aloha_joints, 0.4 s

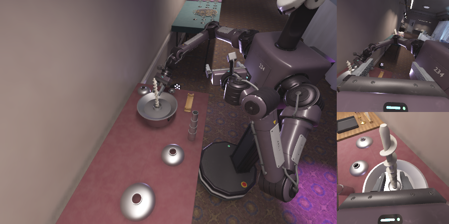R joints 68 70 -86 99 -27 7 -109, 590 -238 247, 54 54 -65, 71 -71 0, 40. L joints 44 47 -4 134 -65 40 -86, 315 35 599, -17 -96 -21, -98 15 11, 110. Torso joints 818. Base. Camera 591 591 984, -6 -66 -75, -99 11 -2
[0.769, 0.826, -0.073, 2.333, -1.141, 0.698, -1.507, 1.00, 1.179, 1.227, -1.498, 1.726, -0.473, 0.120, -1.909, 0.36, 0.818, 0.000, 0.000, 0.000]

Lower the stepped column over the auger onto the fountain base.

[0.601, 0.935, -0.078, 2.370, -1.161, 0.655, -1.678, 0.65, 1.176, 1.369, -1.474, 1.849, -0.471, 0.092, -1.862, 0.41, 0.818, 0.000, 0.000, 0.000]
